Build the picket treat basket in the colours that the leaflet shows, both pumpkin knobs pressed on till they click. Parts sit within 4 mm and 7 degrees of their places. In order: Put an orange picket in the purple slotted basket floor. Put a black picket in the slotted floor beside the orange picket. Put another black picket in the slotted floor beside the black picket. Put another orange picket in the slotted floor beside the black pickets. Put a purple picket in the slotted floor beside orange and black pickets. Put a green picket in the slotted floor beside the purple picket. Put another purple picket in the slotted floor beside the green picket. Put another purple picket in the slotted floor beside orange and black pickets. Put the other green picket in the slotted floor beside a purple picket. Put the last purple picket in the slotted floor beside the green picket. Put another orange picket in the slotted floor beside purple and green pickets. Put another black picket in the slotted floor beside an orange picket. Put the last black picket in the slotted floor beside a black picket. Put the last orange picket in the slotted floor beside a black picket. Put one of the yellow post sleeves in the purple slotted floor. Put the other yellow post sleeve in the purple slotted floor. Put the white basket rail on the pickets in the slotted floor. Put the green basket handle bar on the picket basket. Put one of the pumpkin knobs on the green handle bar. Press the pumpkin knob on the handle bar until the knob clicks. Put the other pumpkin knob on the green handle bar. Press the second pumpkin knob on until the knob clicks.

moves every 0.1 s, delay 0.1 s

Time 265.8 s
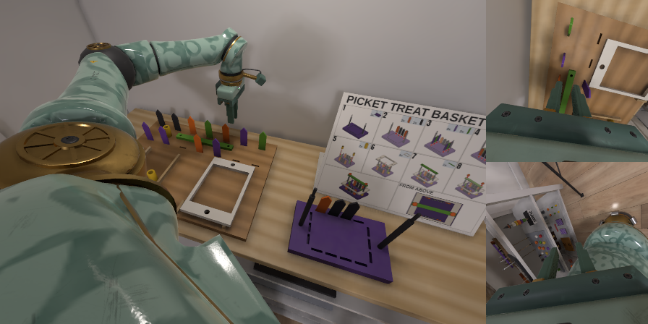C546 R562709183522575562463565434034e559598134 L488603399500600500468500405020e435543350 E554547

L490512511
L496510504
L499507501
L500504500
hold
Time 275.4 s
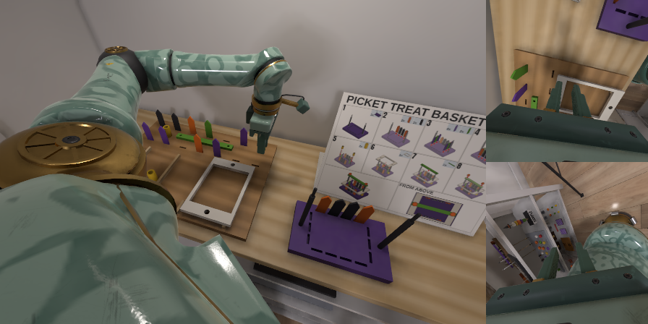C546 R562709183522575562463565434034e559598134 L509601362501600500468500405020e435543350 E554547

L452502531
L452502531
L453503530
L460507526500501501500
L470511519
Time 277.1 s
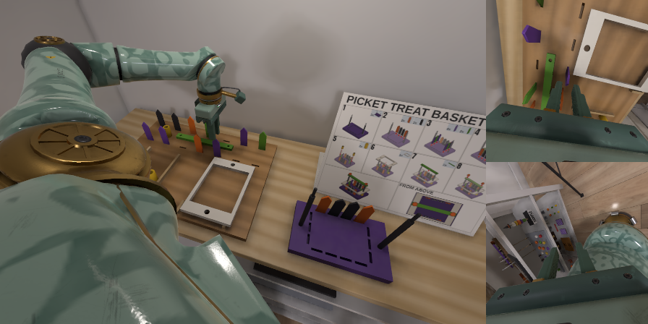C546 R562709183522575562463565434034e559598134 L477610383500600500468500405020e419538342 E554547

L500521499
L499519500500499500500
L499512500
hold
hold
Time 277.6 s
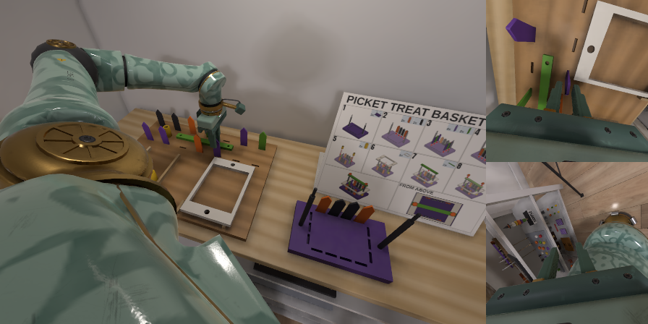C546 R562709183522575562463565434034e559598134 L477618382500600500468500405020e421540343 E554547

L500499500500500500480
L500499500
hold
hold
L500498500
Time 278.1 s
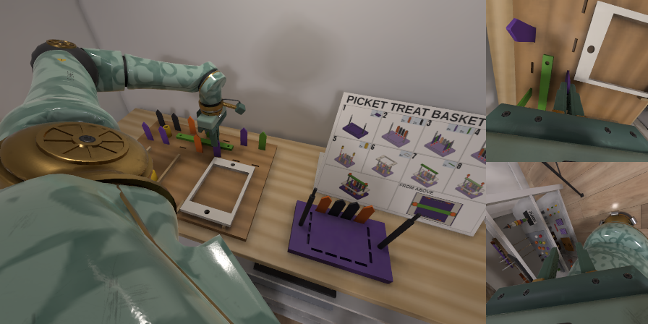C546 R562709183522575562463565434034e559598134 L477618382500600500468500405004e421540343 E554547

L500489500
L500477500
L500464499
L501454499
L506449496500503500500
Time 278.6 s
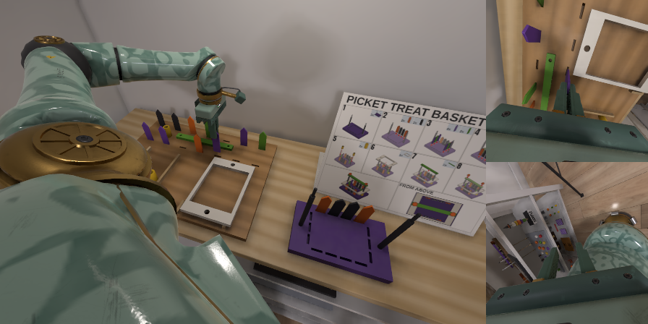C546 R562709183522575562463565434034e559598134 L477604382500600500468500405004e419537341 E554547

L514449491500506500500
L525456483499511500500
L536466476499515500500
L543475472500518500500
L546480470500519500500
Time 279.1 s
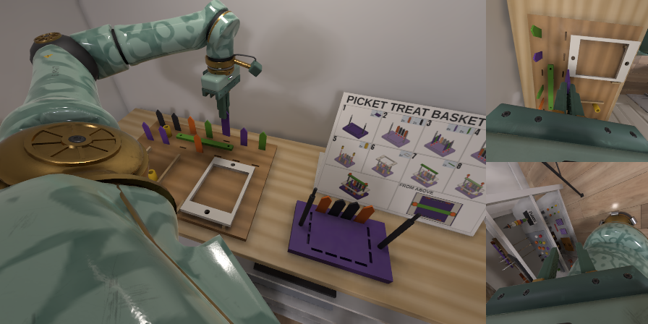C546 R562709183522575562463565434034e559598134 L491583373500600501449501414004e425538345 E554547

L546482469500520500500e537505518
L546482469500520500500e538501516
L546481469500519499500
L546483469499519499500
L546485469499520500500
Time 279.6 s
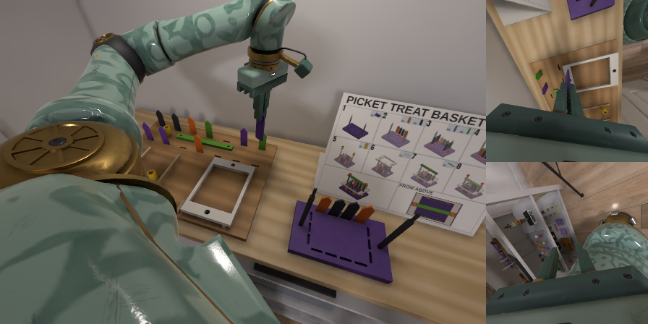C546 R562710183522575562463565434034e559598135 L516574357501600501422501437004e446540354 E554547

L546486469500520500500
L547488469500520499500
L547491469500520499500
L547494469500520500500
L547496468500519500500
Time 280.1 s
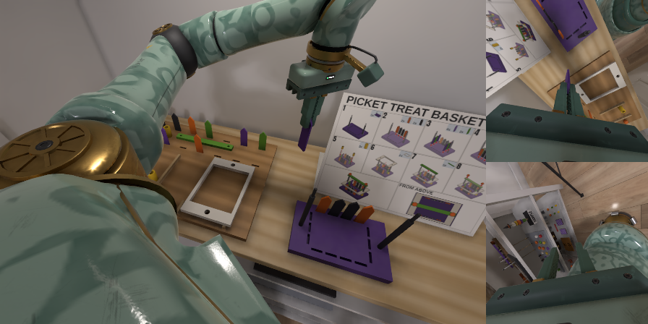C546 R562710183522575562463565434034e559598135 L540569341500600501405500469004e473536355 E554547

L546498468499519499500
L546499468499520499500e549498486
L547500469499520499500e550498482
L547500469500520500500e549496478
L547500468500520499500
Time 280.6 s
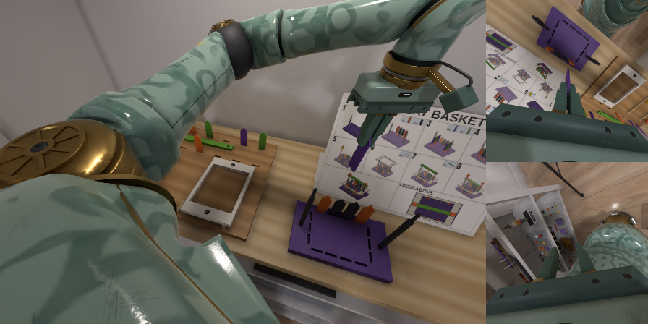C546 R562709183522575562463565434034e559598134 L565568324499600500400499505004e499533347 E554547

L545502469500519499500
L539514474499517499500
L531529480499513499500
L517544489500507499500
L506553497e503537498
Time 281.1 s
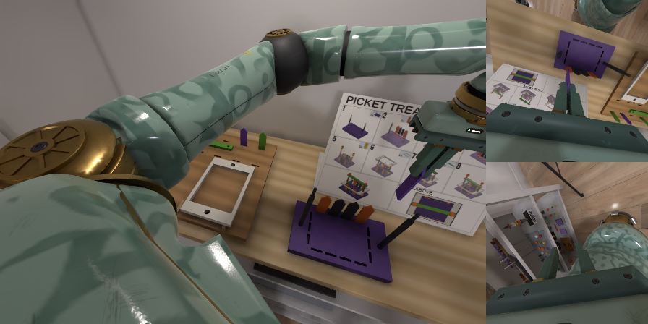C546 R562710183522575562463565434034e558598135 L583579312500600500405499531004e516537335 E554547

L500558501
L498557501499500500500
L499549500
L499540500
L499528500
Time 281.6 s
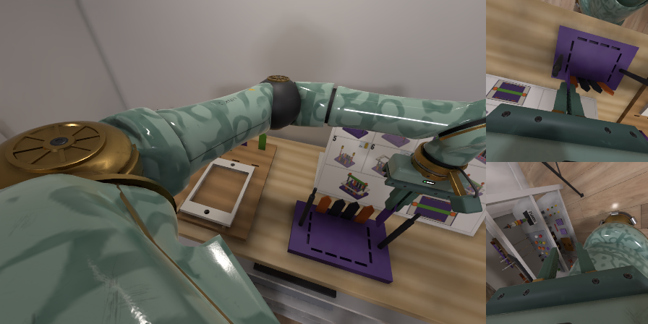C546 R562709183522575562463565434034e559598134 L583605312499600500405500531004e514553335 E554547

L499518500
L500510500
L500506500
L500503500
hold
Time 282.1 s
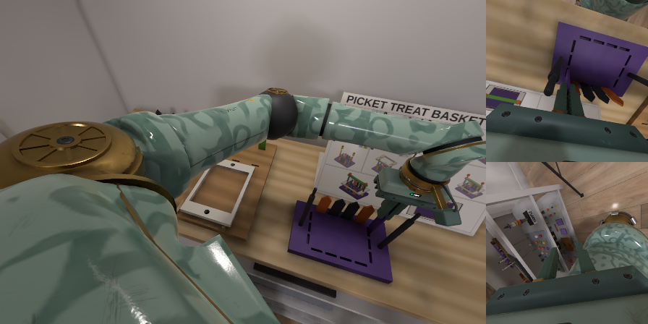C546 R562709183522575562463565434034e559598134 L583611312500600500405500531004e514557334 E554547

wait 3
L499499500
hold
L499503500501500499500e498506499
L499506500
L499508499500500499500
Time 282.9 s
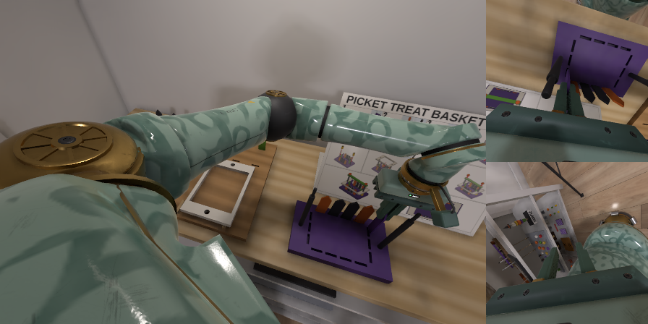C546 R562710183522575562463565434034e559598135 L583613312501600501405500531004e513559334 E554547

L500508500500500499500
L499509500500500498500
L498510500
L499507500
hold
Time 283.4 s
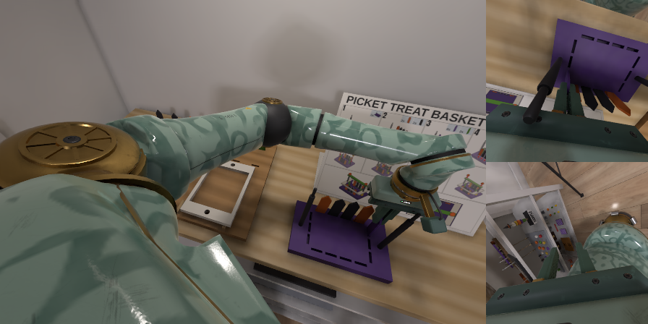C546 R562710183522575562463565434034e559598135 L583617312503600500405503531004e512562334 E554547

hold
hold
L499500500500500500510
L499500500500500500509
hold
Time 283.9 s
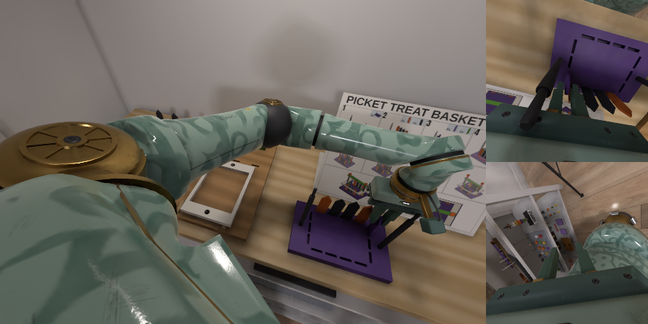C546 R562710183522575562463565434034e559598135 L582617312503600501405502531013e512562334 E554547

hold
L499495500
L498486500
L497474501
L498462501
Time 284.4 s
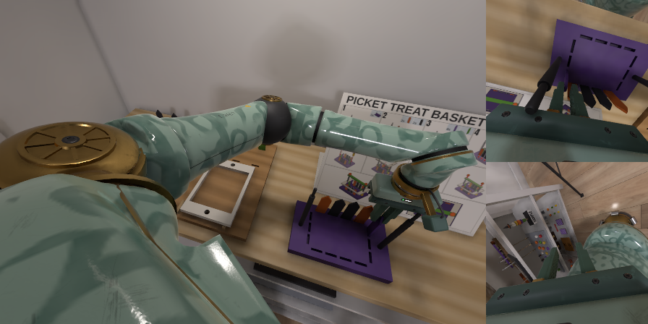C546 R562710183522575562463565434034e559598135 L582612312503600501405502531013e512559335 E554547

L499453500
L500447500
L496450504501498500507
L489458511502493502500
L481473517504488503500
